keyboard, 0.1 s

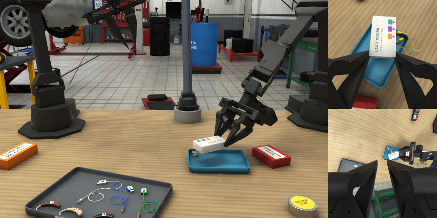R -85 69 805, 37 93 0, 90 -36 23, 18. L 152 314 756, -52 82 -25, -41 1 91, 43. Camera 374, 0 29 96, 100 0 0

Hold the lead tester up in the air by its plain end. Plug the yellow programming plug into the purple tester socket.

L> f4 x10
